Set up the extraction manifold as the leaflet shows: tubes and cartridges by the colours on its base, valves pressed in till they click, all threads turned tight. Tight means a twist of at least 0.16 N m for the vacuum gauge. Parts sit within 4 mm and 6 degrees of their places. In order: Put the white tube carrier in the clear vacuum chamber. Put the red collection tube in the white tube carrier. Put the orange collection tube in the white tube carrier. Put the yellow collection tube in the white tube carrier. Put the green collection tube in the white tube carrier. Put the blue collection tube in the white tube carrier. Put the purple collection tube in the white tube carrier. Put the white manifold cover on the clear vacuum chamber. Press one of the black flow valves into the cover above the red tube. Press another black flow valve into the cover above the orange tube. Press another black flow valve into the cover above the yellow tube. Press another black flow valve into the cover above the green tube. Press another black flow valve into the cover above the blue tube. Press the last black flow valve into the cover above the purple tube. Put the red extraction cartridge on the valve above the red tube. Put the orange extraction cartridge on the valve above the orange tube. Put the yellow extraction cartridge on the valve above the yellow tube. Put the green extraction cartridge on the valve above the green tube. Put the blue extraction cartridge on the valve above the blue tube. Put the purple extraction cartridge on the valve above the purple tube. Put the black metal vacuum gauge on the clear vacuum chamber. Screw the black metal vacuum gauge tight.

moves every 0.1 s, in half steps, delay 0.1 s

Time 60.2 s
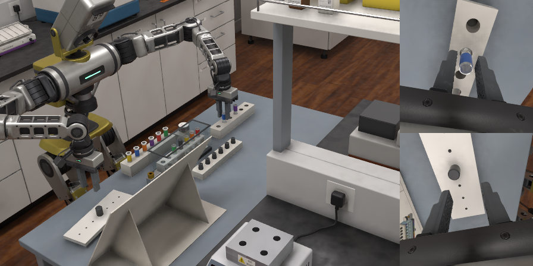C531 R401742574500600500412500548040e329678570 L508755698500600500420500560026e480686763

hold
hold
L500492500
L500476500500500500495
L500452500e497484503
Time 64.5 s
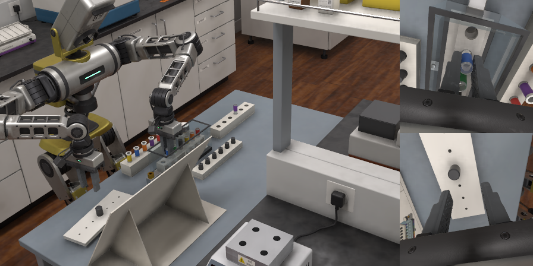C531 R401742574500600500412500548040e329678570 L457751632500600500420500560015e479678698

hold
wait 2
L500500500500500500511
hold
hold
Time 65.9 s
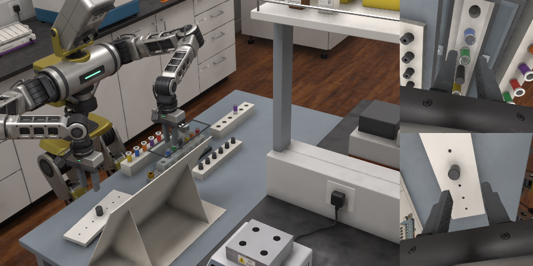C531 R401742574500600500412500548040e329678570 L461741637500600500420500560026e481673704

L544468558
L552478566
L558486576
L563492581
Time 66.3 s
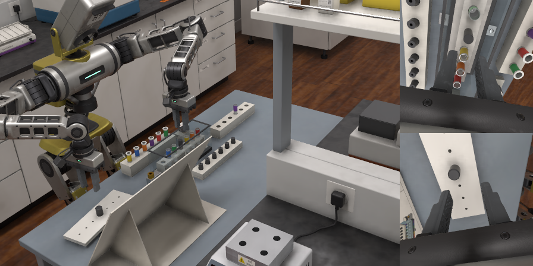C531 R401742574500600500412500548040e329678570 L471735650500600500420500560026e484670718

L564498583
L563504583e498508588
L563508583
L563510583
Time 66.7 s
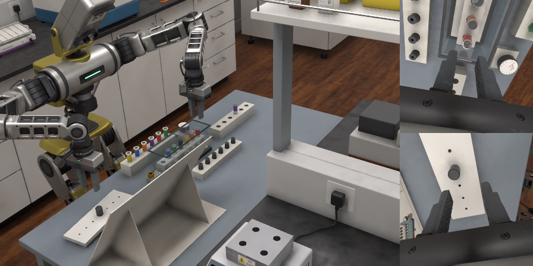C531 R401742574500600500412500548040e329678570 L485735668500600500420500560026e485672738

L564512583
L563514583
L563516583
L563518583
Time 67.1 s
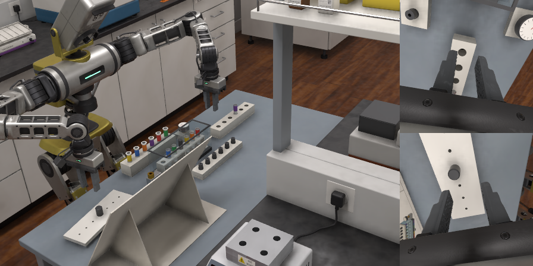C531 R401742574500600500412500548040e329678570 L498738686500600500420500560026e482677754

L565520581
L565520581e479514544
L563518583e481514539
L555516573e482510533
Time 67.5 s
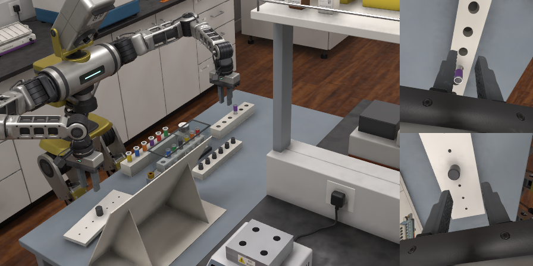C531 R401742574500600500412500548040e329678570 L512742704500600500420500560026e478682766

L544518558e489510520
L529516536
L513514515
L501510502
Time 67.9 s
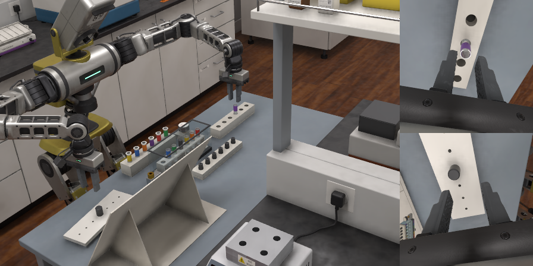C531 R401742574500600500412500548040e329678570 L520745715500600500420500560026e475684771

L499506498
hold
hold
hold
L500512500
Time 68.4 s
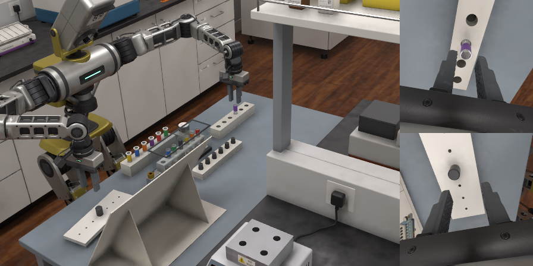C531 R401742574500600500412500548040e329678570 L520747714500600500420500560026e476684771

L502524500
L502532500
L500530500
L500526500
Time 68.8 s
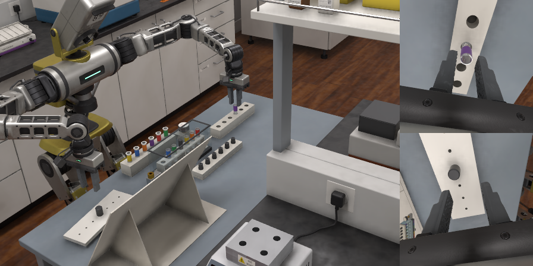C531 R401742574500600500412500548040e329678570 L520751714500600500420500560026e476685770

L500520500
L500512500
hold
hold
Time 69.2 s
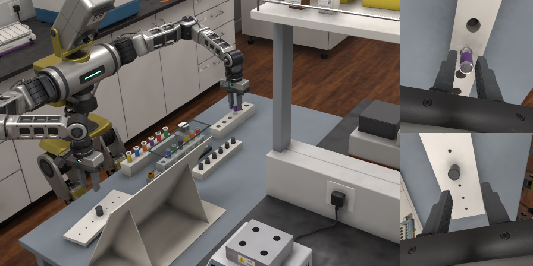C531 R401742574500600500412500548040e329678570 L520755714500600500420500560026e476686770

L500500500500500500485
hold
hold
hold
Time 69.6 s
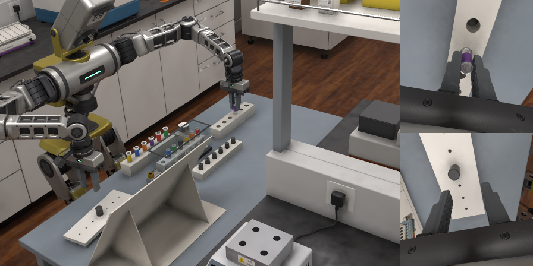C531 R401742574500600500412500548040e329678570 L520755714500600500420500560015e476686770

L500496500
L500484500500500500495
L500468500
L500452500
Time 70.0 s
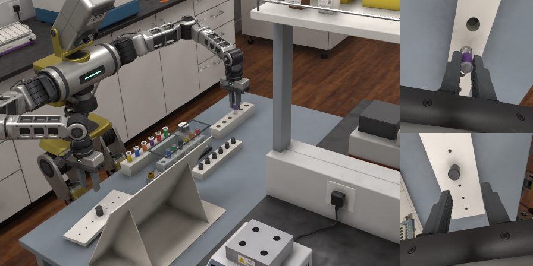C531 R401742574500600500412500548040e329678570 L520753714500600500420500560015e476686770

L499442496
L493442480
L483446459
L468452435e516474467
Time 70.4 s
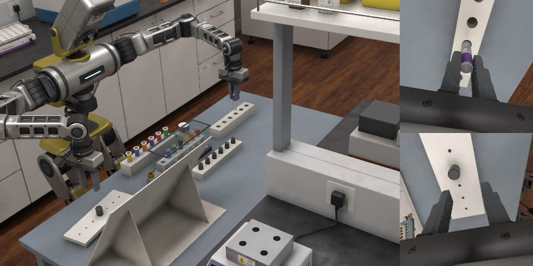C531 R401742574500600500412500548040e329678570 L519741712500600500420500560015e476684770

L460456417e522468452
L454462409e521466447
L452468408
L450472410
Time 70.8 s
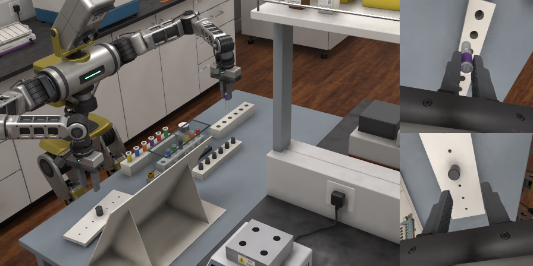C531 R401742574500600500412500548040e329678570 L510732694500600501420500560015e480678761

L447474411
L445478413
L444482415
L442484416e505472429
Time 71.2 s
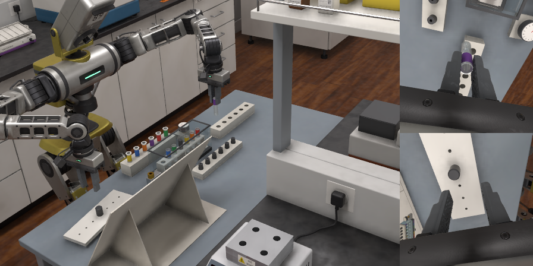C531 R401742574500600500412500548040e329678570 L497726673500600501420500560015e484671743

L439486418
L435488419
L434494423
L432498424
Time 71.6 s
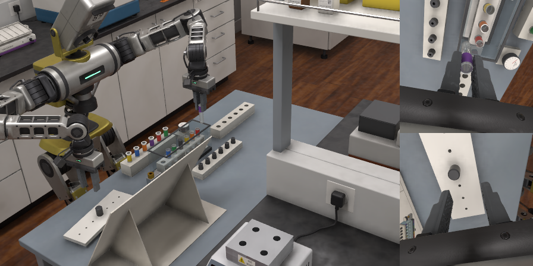C531 R401742574500600500412500548040e329678570 L485724657500600501420499560015e484667731

L432500424
L427504425e483490424
L426508429e477488425
L426514433
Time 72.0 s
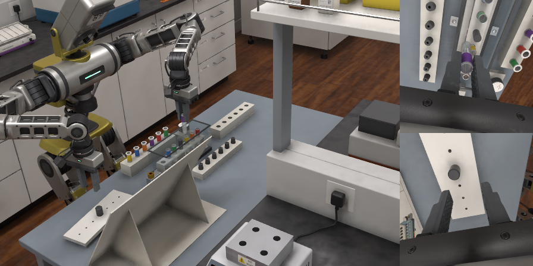C531 R401742574500600500412500548040e329678570 L468725639500600501420499560015e480665710

L429520436
L437528446
L450532459
L467538474
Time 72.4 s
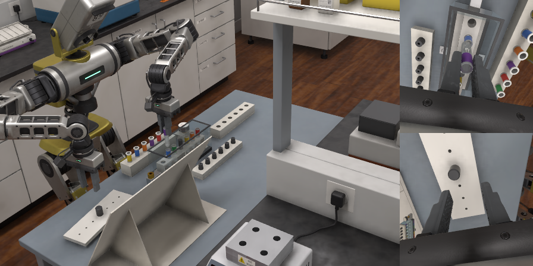C531 R401742574500600500412500548040e329678570 L456730629500600501420499560015e476666698

L481542485
L491540494
L497530497
L500516500
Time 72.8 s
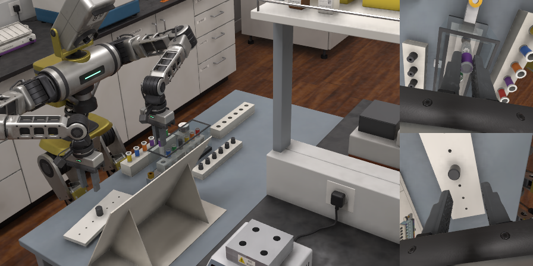C531 R401742574500600500412500548040e329678570 L452738626500600500420500560015e475670693

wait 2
L500500500
hold
L500502500
L498506500
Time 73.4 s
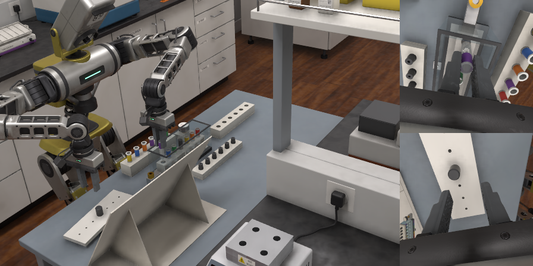C531 R401742574500600500412500548040e329678570 L452739626500600500420500560015e475671693

L498512500
L500520500
L502532500
L500540500
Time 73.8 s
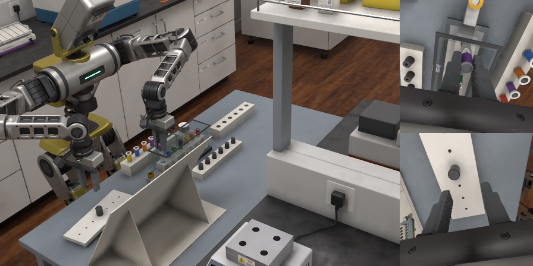C531 R401742574500600500412500548040e329678570 L452744626500600500420500560015e475673692

L500540500
L500536500
L500526500498500500500
L500516500
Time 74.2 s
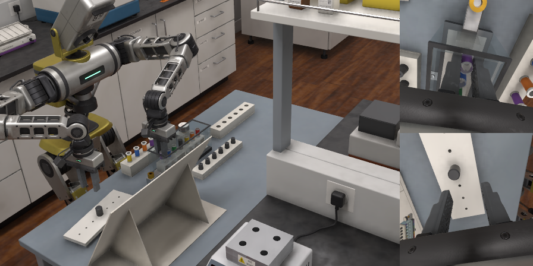C531 R401742574500600500412500548040e329678570 L452751625500600500420500560015e475677691

L500508500
hold
hold
L500500500500500500511
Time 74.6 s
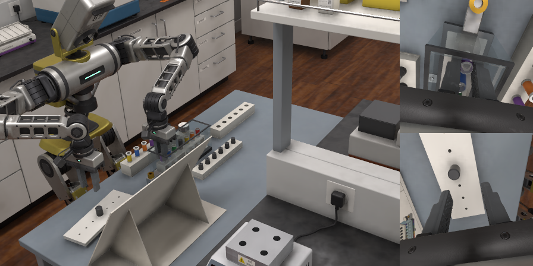C531 R401742574500600500412500548040e329678570 L452752626500600500420500560015e476677691

hold
hold
hold
R503508497 L502494500
R508520492 L505482505e501484506
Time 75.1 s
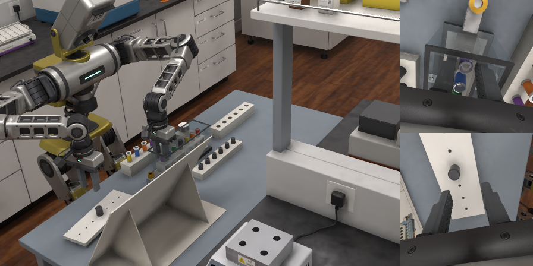C531 R401742574500600500412500548040e329678570 L452752626500600500420500560026e476677691

R516534485 L511468513
R521546480 L518454521
R518550484 L524444530
R508540492 L532438538
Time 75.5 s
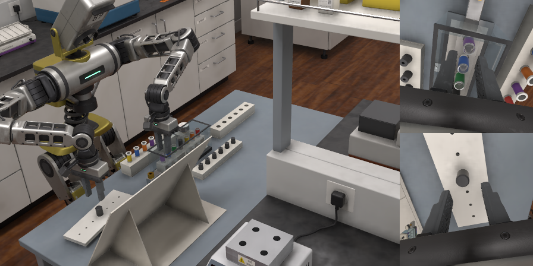C531 R405751570499600500412499548040e335680569 L456742630500600499420500560026e477671697

R502524499 L542438547
R500510500 L551440553
R500502500 L562446560
L571452566
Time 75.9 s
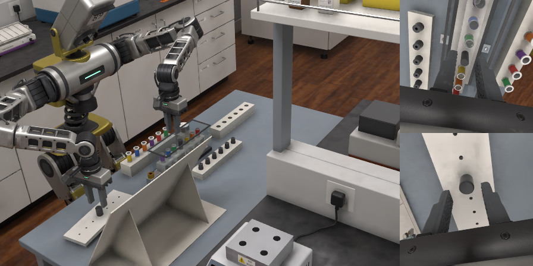C531 R405755570500600500412500548040e335681568 L466730641500600499420500560026e481666712

L580456568e510486578
L585456566
L588456560
L589458556
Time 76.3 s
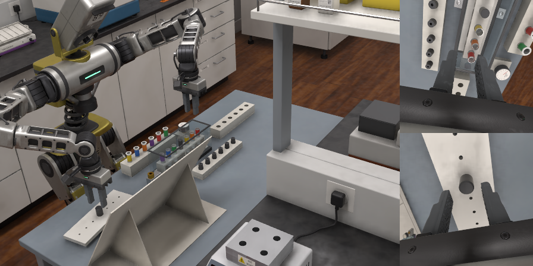C531 R405754570500600500412500548040e335681568 L482721654500600499420500561026e483664724

L593458551
L596456547
L597456542
L598456538
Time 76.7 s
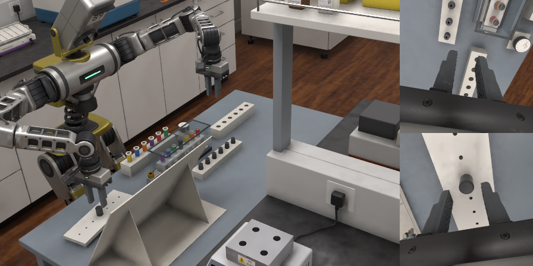C531 R405754570500600500412500548040e335681568 L504711666500600499420500560026e483665734

L587456531
L573458523
L552466514
L534476506
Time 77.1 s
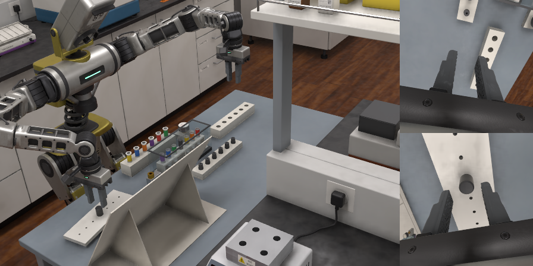C531 R405754570500600500412500548040e335681568 L519703671499600499420500560026e483664732

L520486503
hold
hold
hold
hold
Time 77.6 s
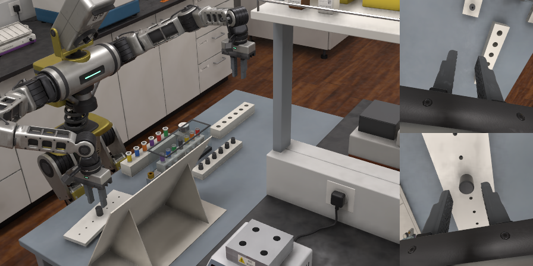C531 R405754570500600500412500548040e335681568 L523700671500600500420500560026e483663729

R500514500
R500526500
R500534500
R500534500
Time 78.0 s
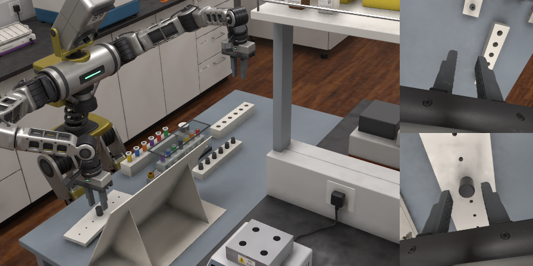C531 R405758570500600500412500548040e336681568 L523700671500600500420500560026e483663729

R500528500
R500522502
R500512502
hold
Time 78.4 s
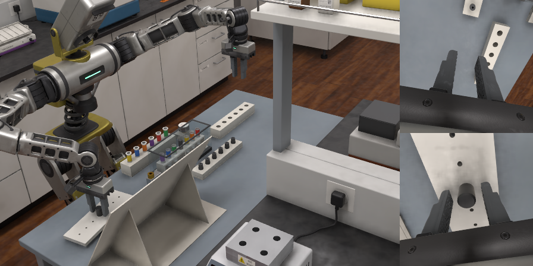C531 R405764570500600500412500548040e337683568 L523700671500600500420500560026e483663729

hold
R500500500500502500472
hold
R500500500500500500500
hold
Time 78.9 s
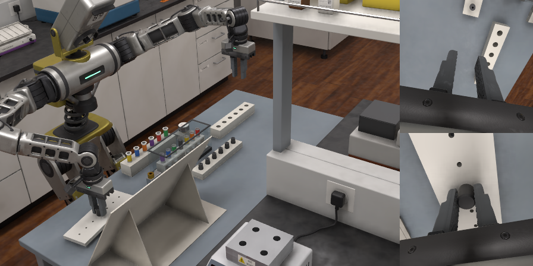C531 R405764570500600500413500548021e337684568 L523700671500600500420500560026e483663729

R500490500
R500476500e493484502
R505450503 Le498492500
R510422511
